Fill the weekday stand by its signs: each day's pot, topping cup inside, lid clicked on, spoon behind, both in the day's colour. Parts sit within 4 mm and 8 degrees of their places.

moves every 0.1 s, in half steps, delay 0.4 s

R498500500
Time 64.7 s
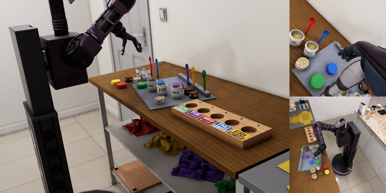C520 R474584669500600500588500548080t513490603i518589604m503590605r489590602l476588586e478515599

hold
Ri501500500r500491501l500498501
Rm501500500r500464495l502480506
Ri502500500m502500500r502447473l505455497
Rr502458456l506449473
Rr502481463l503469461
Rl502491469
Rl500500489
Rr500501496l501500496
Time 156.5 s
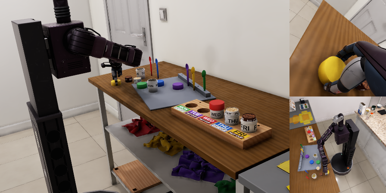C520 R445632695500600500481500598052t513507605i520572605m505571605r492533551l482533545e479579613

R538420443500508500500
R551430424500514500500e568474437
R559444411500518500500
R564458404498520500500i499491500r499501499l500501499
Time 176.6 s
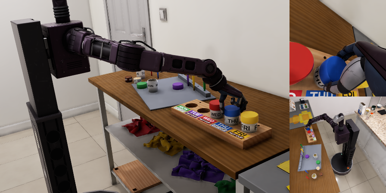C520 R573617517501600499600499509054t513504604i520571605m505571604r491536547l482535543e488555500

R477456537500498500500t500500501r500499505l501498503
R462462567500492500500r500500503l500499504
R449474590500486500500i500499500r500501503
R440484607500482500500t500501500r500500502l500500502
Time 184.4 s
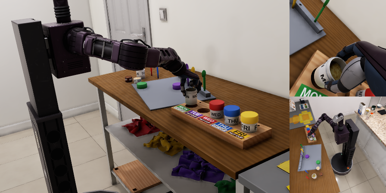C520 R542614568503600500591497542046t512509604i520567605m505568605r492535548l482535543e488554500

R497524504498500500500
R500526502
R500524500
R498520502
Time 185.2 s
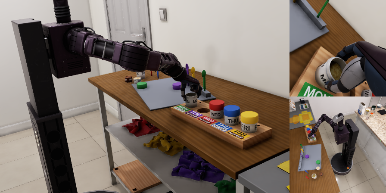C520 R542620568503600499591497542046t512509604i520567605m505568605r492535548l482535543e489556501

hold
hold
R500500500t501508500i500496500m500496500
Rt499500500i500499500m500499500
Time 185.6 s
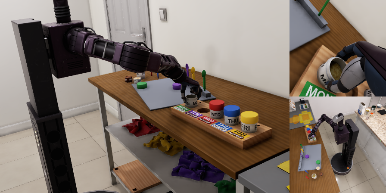C520 R542622568504600499590497542047t512509604i520568605m505569605r492535548l482535543e490556502

Rt500498500i500502500m500502500
R498498502t500496500i500504500m500504500
R498488502t500491500i500511500m500510500r500500501l500500501
R497474504r500500503l500499503
R490462517500498500500t500495500i500506500r500499503l500499502
R479460537500496500500r500497503l501499504
R464468568500492500500r500498503e525496524
R452482594500486500500l500499503
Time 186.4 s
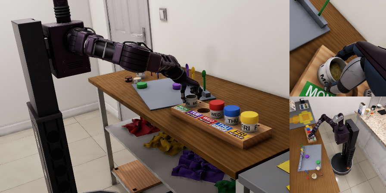C520 R542620568503600499591497542061t512502604i520576606m505576605r492535548l482534544e489555501

R444490607500482500500t501501500r500500502
R442494613500478502500l500500502
R442496611500476502500r500500501
R442498609500474502500r500501501
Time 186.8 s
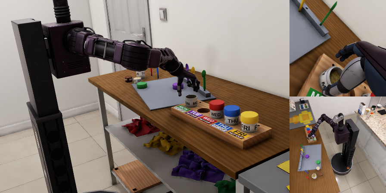C520 R536613580504600499588497547067t512499604i520579605m505579605r492533553l482533548e494555506

R440498611502474500500e543514583
R440498611502472500500r500501501
R440498609500470500500
R440500611500470502500
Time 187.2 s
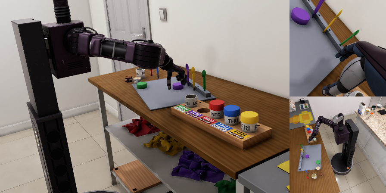C520 R526613599503600499581498559066t513500604i520579605m505579605r492533554l482533550e503559520

R442500609500470502500
R442498609500470502500
R442498609502470502500
R442500609502470500500
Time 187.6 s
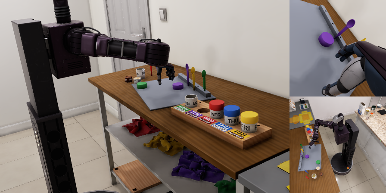C520 R514612620503600500568498573066t513500604i520579605m505579605r492534555l482533550e510562539

R440502609500472500500
R440502609500474500500
R440502609500474502500
R440504609502476502500
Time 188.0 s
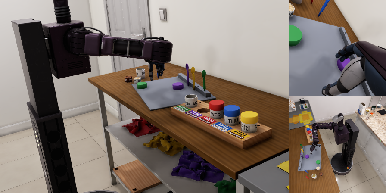C520 R503612641501600500552499585066t513500604i520579605m505579605r492534555l482533550e512563560

R440508609502478500500
R440514609502480500500
R446520597500484500500
R456526581500490500500
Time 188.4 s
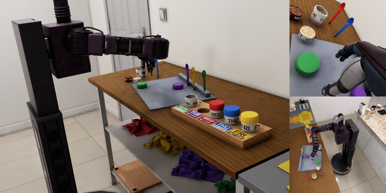C520 R491613663500600500535500594066t513500604i520579605m505579605r492534555l482533550e508564581

R470532552
R484534526e475528523
R495522509e487524506
hold
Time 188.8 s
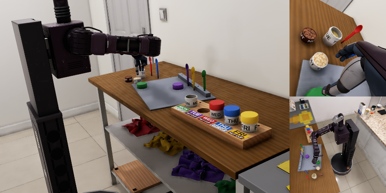C520 R480616683500600499523501597066t513500604i520579605m505579605r492534555l482533550e499566599

hold
hold
hold
hold
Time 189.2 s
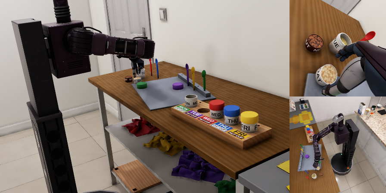C520 R477621688500600500522500597066t513500604i520579605m505579605r492534555l482533550e495569602

R498502498
R499502496
hold
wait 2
R498506500t500506500i500496500m500495500
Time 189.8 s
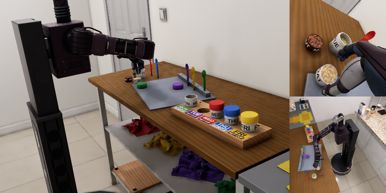C520 R478622688500600500523500597066t513500604i520579605m505579605r492534555l482533550e495570602

R498514500
R498518500t500506500i500496500m500495500
R498518500t500505500i500496500m500495500
R498514500t500505500i500496500m500495500
R498512500t500505500i500495500m500495500
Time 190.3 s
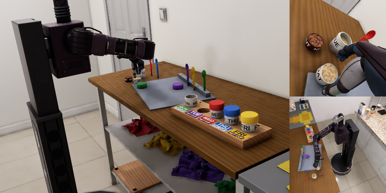C520 R478623688500600500523500597061t513503604i520577605m505577605r492534555l482533550e495570602

R498512500t500505500i500495500m500495500
R498510500t499504500i500495500m500495500
Rt499504500i500495500m500495500
Rt500504500i500495500m500498500
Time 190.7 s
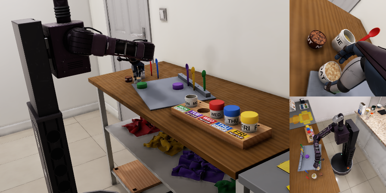C520 R478626688500600500523500597049t513509604i520572605m505570605r492534555l482533550e494572602

R498500500t500499500i500495500m500501500
Rt500501500i500499500m500499500
Rt500506499i499498499m500496499r500500499l500500499
Rt501512498i499496499m500494498r500500497l501500498
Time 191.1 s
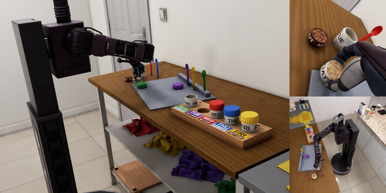C520 R478627688500600500523500597040t512513604i520566605m505566605r492534555l482533550e494573602

Rm500495499
Rt501508499m500496499l501500498
Rr500500498l500500498
Rr500500498l500500498
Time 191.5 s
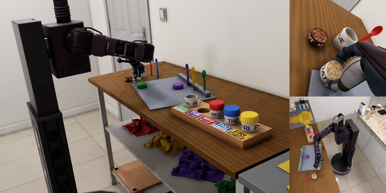C520 R478628688500600500523500597039t512513604i520565605m505565605r492534554l482533549e494573602

Rt500507499r500500498l500500498
R498490500
R498472498r500500498l500500498
R503448490
R512430475500502500500
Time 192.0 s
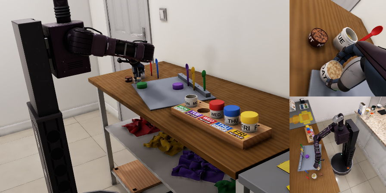C520 R478628688500600500523500597038t513514604i520565605m505565605r492534551l482533546e494573602

R525424453500506500500
R537430426500510500500t500508499r499501499l500501499
R547442408500514500500t500510499m500495499
R551456396500518500500t500511499i500495500
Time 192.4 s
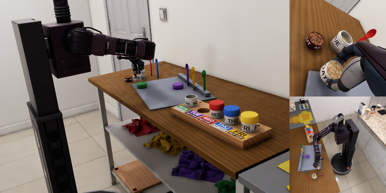C520 R479619686500600500523500597038t513514604i520564605m505565605r492534549l482533544e497568600

R553470394498520500500m500494499r500501499l500501499e539486398
R556480393498524500500e531494393
R556488393498526500500r500501499e523492394
R556492391498528500500i499495499r500501499e519472392
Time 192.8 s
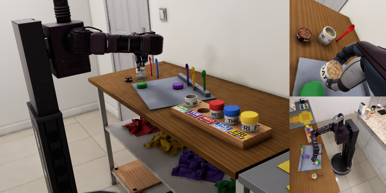C520 R487607669500600501531499595038t512514604i520565605m505565605r491535548l482534544e507561584

R556494391498528500500e512468391
R554498390500530502500
R554500390500530502500
R554502392498530500500
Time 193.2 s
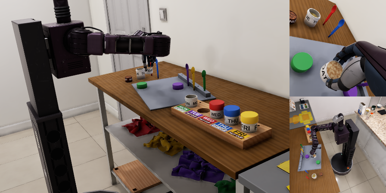C520 R499604648500600500547499588038t512514604i520564606m505565605r491536547l482535543e512558564

R556500393498530500500
R555500395498530500500
R556500393498530500500
R554500392498528500500
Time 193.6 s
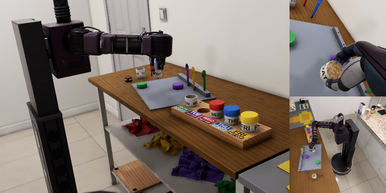C520 R510604626500600501564500577038t512514605i520564605m505565605r492536547l482535543e512556542

R554500392500526500500
R556500391500526500500
R556502391498524500500
R555502395498522500500
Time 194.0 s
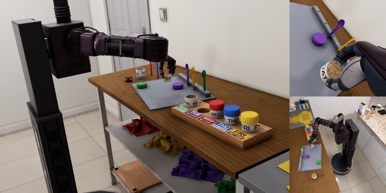C520 R522604605500600500578500563038t512514605i520564605m505565605r492536547l482535543e505555522

R553504398498518500500
R547506408500514500500
R536512428500510500500
R523520455
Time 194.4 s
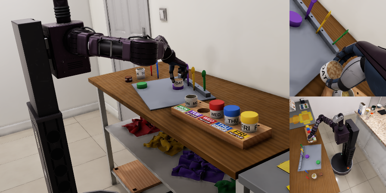C520 R533605583499600500587501549038t512514605i520564605m505565605r492536547l482535543e495553507

R511518479
R505510495498500498500
R500502500
hold
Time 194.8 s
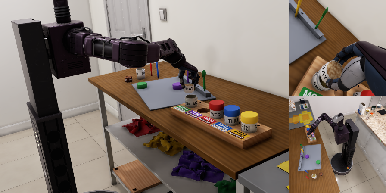C520 R541607568499600501591501542038t512514605i520564605m505565605r492536547l482535543e488552500

hold
hold
hold
R499498504
